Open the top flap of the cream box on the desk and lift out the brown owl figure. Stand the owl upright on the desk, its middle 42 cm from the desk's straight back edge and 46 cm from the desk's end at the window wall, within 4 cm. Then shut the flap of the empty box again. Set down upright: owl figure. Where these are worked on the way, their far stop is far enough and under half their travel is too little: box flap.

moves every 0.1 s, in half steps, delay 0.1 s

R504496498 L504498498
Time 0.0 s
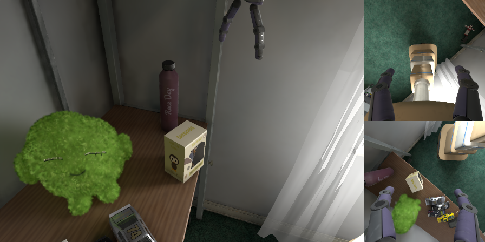C535 R536543399500600500545500411126t500426646i500574647e588465420 L597557302500600500455500589126t500575646i500426647e628479258

R504500500 L504502500
R504510500e497512495 L504510500e503506505
R504522498e497524495 L504522498e505518504
R504532498e499534494 L504532498e502534504
R504542498e496542497 L504542498e496546502
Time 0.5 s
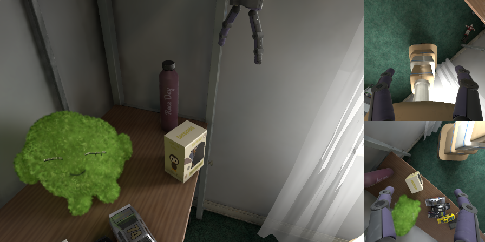C535 R536548399500600500545500411126t500426646i500574647e588470419 L598562302500600500455500589126t500575646i500426647e629483258

R504550498e494546501 L504552498e494550501
R504546498e495544498 L504548498e496546500
R504540500e496542497 L504542500e499544503
R504536500e498542496 L504538500e499542503
R504538498e495542496 L504538498e496544502
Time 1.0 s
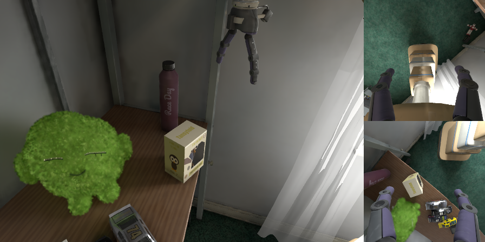C535 R536562399500600500545500411126t500426646i500574647e588481420 L598576302500600500455500589126t500575646i500426647e628495258

R504536498e495542496 L504536498e496546502
R504536498e495542496 L504538498e494548501
R504540498e496542497 L504542500e494550501
R504540498e496542497 L504540498e496546502
R504538500e496542497 L504538498e497544504
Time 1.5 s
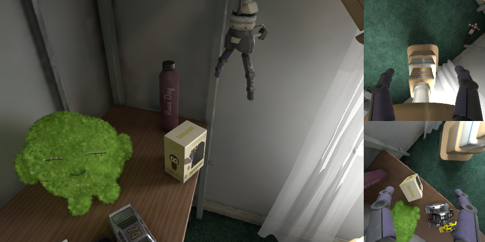C535 R536572399500600500545500411126t500426646i500574647e588492420 L598586302500600500455500589126t500575646i500426647e627507257

R504536500e495542496 L504536498e499542503
R503540501e495544496 L503542501e496546502
R502538499e495544496 L503540501e495548503
R504540498e496544497 L504540498e494552501
R504536498e498542496 L504538498e496548500
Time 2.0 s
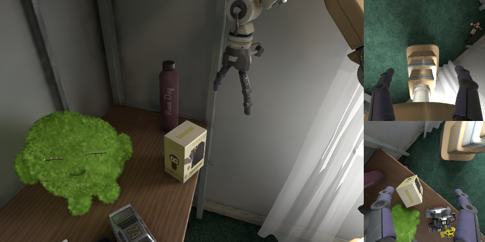C535 R536583399500600500545500411126t500426646i500574647e588503420 L597597302500600500455500589126t500575646i500426647e626519257

R504530500e499540494 L504532500e499540503
R504518500e499528494 L504520500e500528504
Re497514495
hold
hold
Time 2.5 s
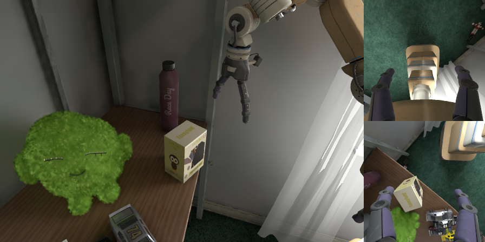C535 R536587399500600500545500411126t500426646i500574647e589509419 L598602302500600500455500589126t500575646i500426647e626525257

hold
hold
R495506498500510504500
R487512497502520508500
R481516498501528511500
R479516499502532513500
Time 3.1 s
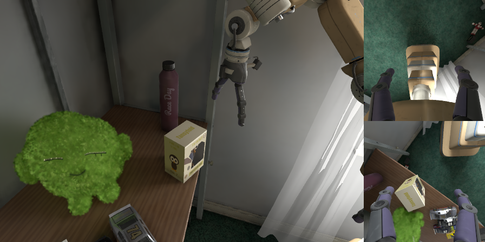C535 R533590399495600501533502406126t500426646i500574647e587511420 L598602302500600500455500589126t500575646i500426647e626525257

R481516498502532513500
R479518498500532513500
R478518496500532513500
R479518498502534513500
R479518498502534513500
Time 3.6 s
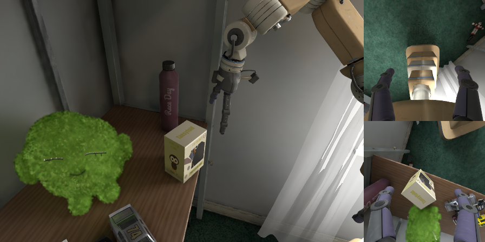C535 R526596399485599506500506400126t500426646i500574647e584514421 L598602302500600500455500589126t500575646i500426647e626525257

R479518498500532513500
R479518498500532513500
R479518498502532513500
R478516496502532513500
R478516496502532513500
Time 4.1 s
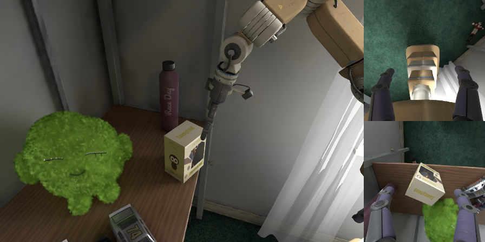C535 R520601398477597512473506404126t500426646i500574647e579516418 L598602302500600500455500589126t500575646i500426647e626525257

R477518498500532513500
R477518498500532513500
R479516498502532513500
R480516497502532513500e471518474
R480514497502528513500e472524481
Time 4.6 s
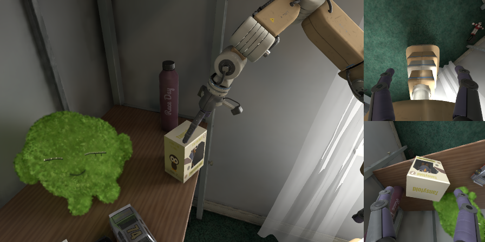C535 R513606398472594521445502416126t500426646i500574647e573519413 L598602302500600500455500589126t500575646i500426647e626525257

R484512499501524511500e477522485
R493506499501514506500
hold
hold
hold
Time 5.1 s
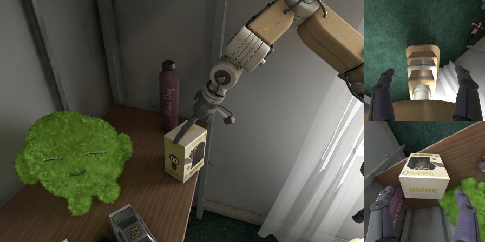C535 R510608398470592525436500423126t500426646i500574647e570522411 L598602302500600500455500589126t500575646i500426647e626525257

hold
R504496498
R506494499
hold
R504494500
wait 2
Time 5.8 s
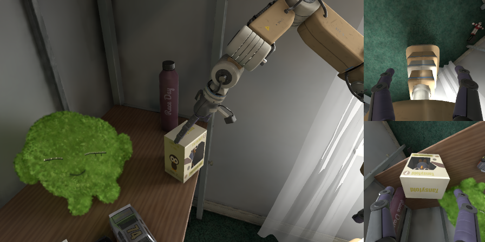C535 R511608398470592525436500423126t500426646i500574647e571522411 L598602302500600500455500589126t500575646i500426647e626525257

R504508498t500501501i500498501
R504518500
R504524500t500501500
R504522500
R504516498
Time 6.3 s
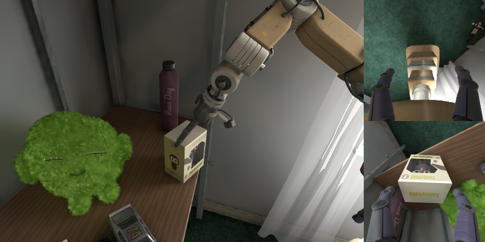C535 R511613398470592525436500423126t500427646i500572648e569524411 L598602302500600500455500589126t500575646i500426647e626525257

R504510498 L504498498
R504506500
R504502500
hold
R502496499
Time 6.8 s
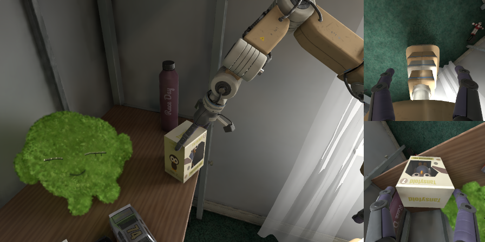C535 R511615398470592525436500423126t500427646i500572648e568525411 L598602302500600500455500589126t500575646i500426647e626525257

R502496499t500503500i500497499
Rt500512500i500490499
hold
Rt500499500i500501500
Rt500496500
Rt500499500i500499501
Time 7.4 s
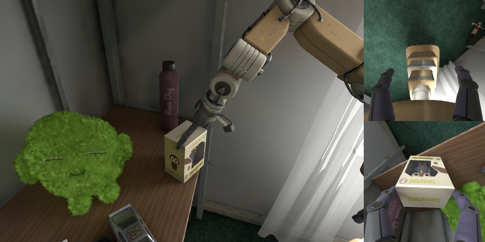C535 R511615398470592525436500423119t500432647i500568647e568525411 L598602302500600500455500589126t500575646i500426647e626525257

Rt500502500i500497500
Rt500505499i500497499
Rt500505499i500497499
Rt500499500i500501500
Rt500498501i500499501
Rt500500501i500497501
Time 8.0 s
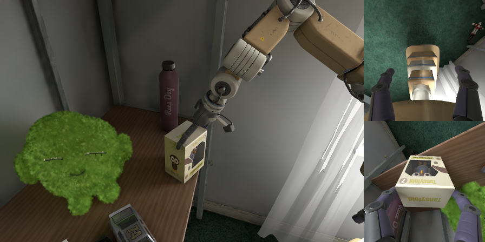C535 R511615398470592525436500423115t500435646i500566646e568525411 L598602302500600500455500589126t500575646i500426647e626525257

Rt500502500
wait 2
R504494500
R504492500
R504490498
R502488499
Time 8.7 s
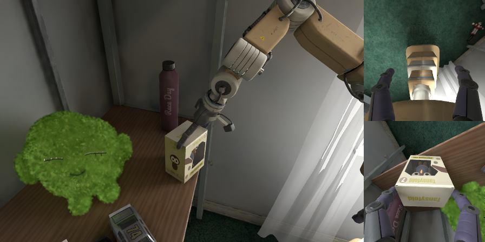C535 R511615398470592525436500423113t500435646i500565647e569525411 L598602302500600500455500589126t500575646i500426647e626525257

R502486499
R504488500
R504488500
R504488500
R502488499
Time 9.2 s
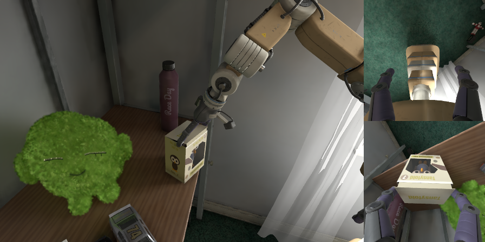C535 R511612398470592525436500423113t500435646i500564647e569524411 L598602302500600500455500589126t500575646i500426647e626525257

R502488499
hold
hold
hold
R503490501t500502501i500497501
R501484502499500498500
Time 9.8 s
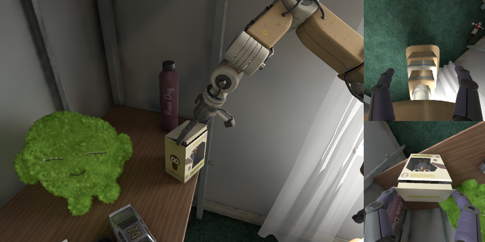C535 R511611398470592525436500423113t500435646i500564647e570523411 L598602302500600500455500589126t500575646i500426647e626525257

R499478503
R496476505i500496500
R493472508497500499500
R489468510i500497500
R489468513499500498500
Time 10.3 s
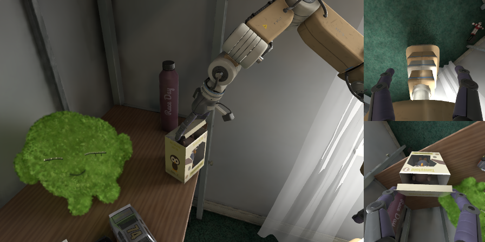C535 R509606400471593523436500423112t500435647i500564647e571521411 L598602302500600500455500589126t500575646i500426647e626525257

R487472514499500498500
R482476514
R481476516
R480478517499500498500
R481482519
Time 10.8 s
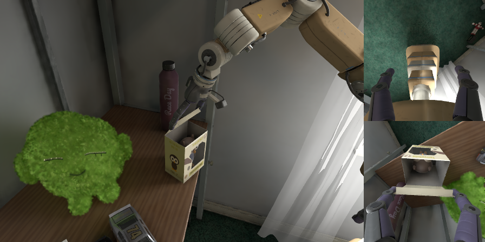C535 R503599404473594523436500423112t500435647i500564646e571520409 L598602302500600500455500589126t500575646i500426647e626525257

R479488520497500499500
R479490520
R479492520t500502500i500497501
R481496516500500500500
R485498514
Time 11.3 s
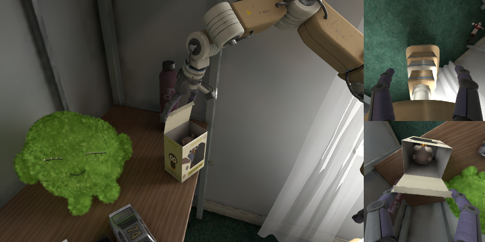C535 R497598409474594521436500423106t500438647i500561647e568522407 L598602302500600500455500589126t500575646i500426647e626525257

R489498513499500498500t500501500
R495498507t500499499i500502499
R499498503t500501500i500499500
Rt500500499i500502499
Ri500501499
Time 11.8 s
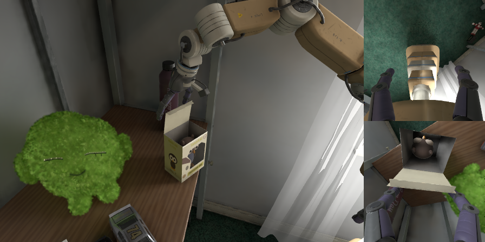C535 R495598411475595521436500423104t500439646i500560647e567524405 L598602302500600500455500589126t500575646i500426647e626525257

R504492500t500501500i500500499
R504476503500502500500t500506501i500492501
R505460502499506498500t500507500i500493500
R512452496499508498500t500510500i500488500
R520452490500506500500t500508499i500489499
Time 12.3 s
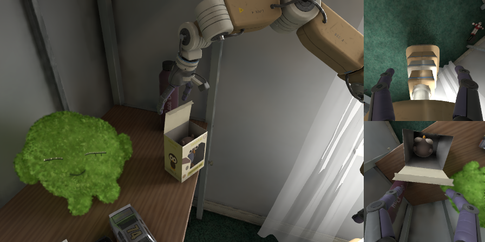C535 R495592412477595521434500425089t500447646i500553647e567522402 L598602302500600500455500589126t500575646i500426647e626525257

R532460479501506502500t500506500i500488500
R540476468500506500500t500505500i500488500
R543500465500506500500t500506500i500495500
R539522466500506500500t500507500i500495500
R528540476t500507500
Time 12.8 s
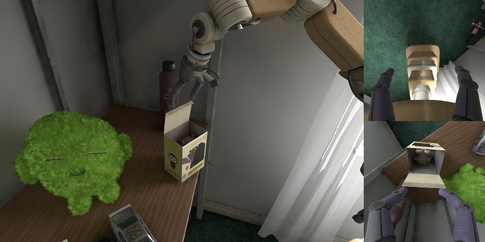C535 R504589404477595522430500429066t500457646i500539647e572517405 L598602302500600500455500589126t500575646i500426647e626525257

R516548487t500501500i500491499
R503548501t500501500i500499500
R490538512t500502500
R482524523
R479508524
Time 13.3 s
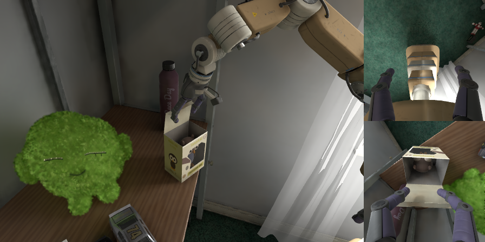C535 R503601405478595522429500429058t500462646i500536646e569522407 L598602302500600500455500589126t500575646i500426647e626525257

R479498524
R480494522
R482494518
R488494515
R494496510
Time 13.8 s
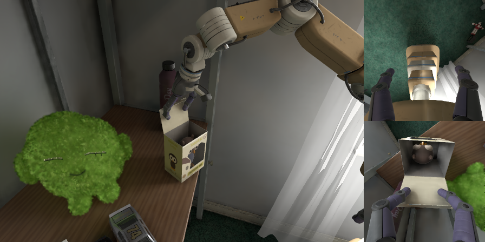C535 R497601411478595522430500429058t500462646i500537647e567524405 L598602302500600500455500589126t500575646i500426647e626525257

R498496505
hold
hold
R512500492500504500500
R517504485500510500500
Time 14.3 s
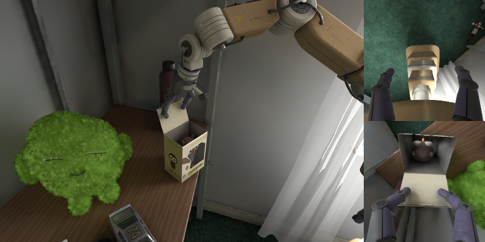C535 R497601411478595522429500430058t500462646i500537647e567524405 L598602302500600500455500589126t500575646i500426647e626525257

R523510479499518498500
R527518475497526499500
R528524472497532499500
R527526475497536499500
R526528476496536497500
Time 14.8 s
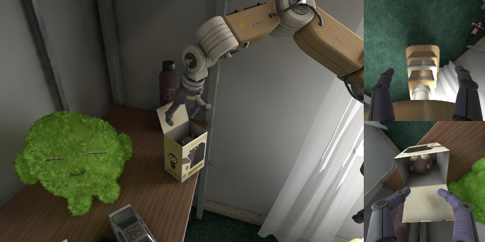C535 R503607405484595525414499449058t500462646i500537647e565526403 L598602302500600500455500589126t500575646i500426647e626525257

R523526479496534497500
R518520482499528498500
R514514488499520498500
R510506493
R508500498500504500500
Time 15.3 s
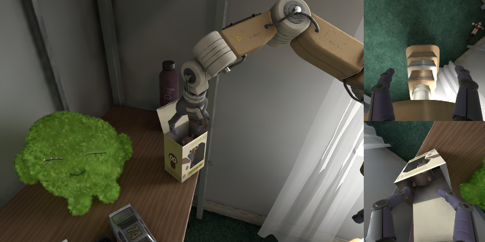C535 R506612401492596526405500469058t500462646i500537647e562530400 L598602302500600500455500589126t500575646i500426647e626525257

R504496500
hold
hold
hold
R504498500
R504504500498500501500
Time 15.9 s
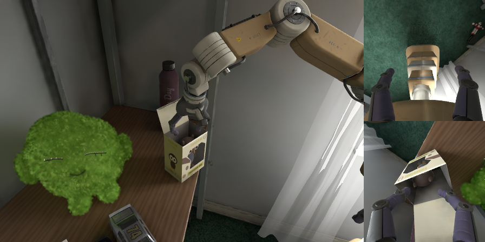C535 R507612401492596527405500469058t500462646i500537647e562530400 L598602302500600500455500589126t500575646i500426647e626525257

R504508500
R504508500
R504508500
R504508500
R505508502
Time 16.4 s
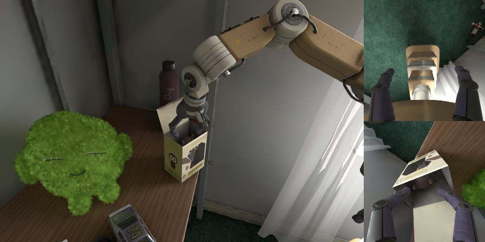C535 R507615402492596526405500469058t500462646i500537647e562531401 L598602302500600500455500589126t500575646i500426647e626525257

R504508503
R502508504
R501506502
R503506501
R504508503
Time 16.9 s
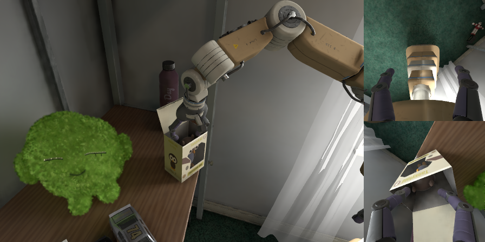C535 R506618402492596526405500469058t500462646i500537647e561532401 L598602302500600500455500589126t500575646i500426647e626525257

R504508503
R502508504
R502508504t500501500i500499500
R503506501498496501500t500505499i500493499
R503504501498494501500t500504500i500496500
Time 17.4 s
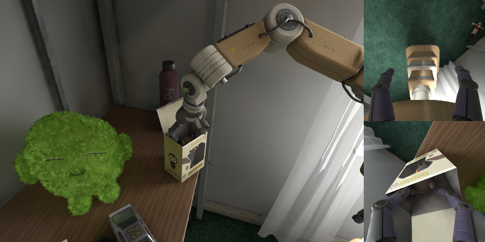C535 R506621403491596526405500468055t500464646i500535646e561534402 L598602302500600500455500589126t500575646i500426647e626525257

R503502501500492500500t500506499i500492499
R503500501501492502500t500511498i500485497
R502500499501494502500t500500501i500501500
R502500499500496500500t500499501i500503501
Ri500504501
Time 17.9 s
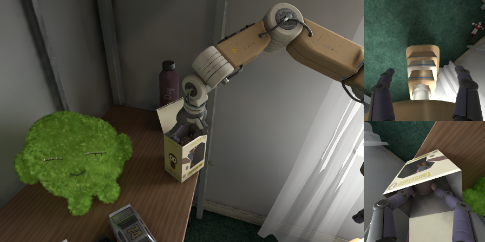C535 R506622403490596525407500463049t500466646i500531646e561534403 L598602302500600500455500589126t500575646i500426647e626525257

R504496500500502500500i500503501
Ri500501500
hold
Ri500499500
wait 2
Rt500506500i500495500
hold
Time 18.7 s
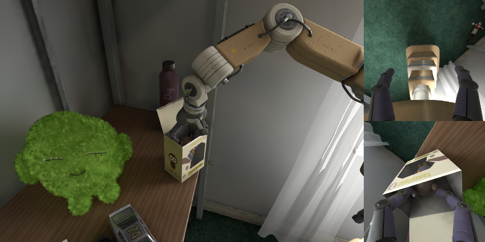C535 R506622404490596525407500464048t500468647i500532647e561534403 L598602302500600500455500589126t500575646i500426647e626525257

Rt500503499i500496499
Rt500509497i500484496
Rt500517495i500473492
Rt500520494i500470490
R504494498t500521494i500470490
R504492498t500522494
R504488498
R504484500t500521494
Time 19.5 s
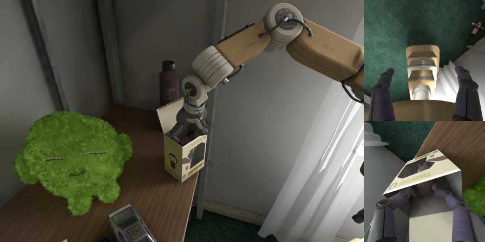C535 R506622403490596525407500464044t500470646i500530646e561534403 L598602302500600500455500589126t500575646i500426647e626525257

R504482500
R504480500t500519494i500471490
R502476499
R502476499i500472491
R504482498
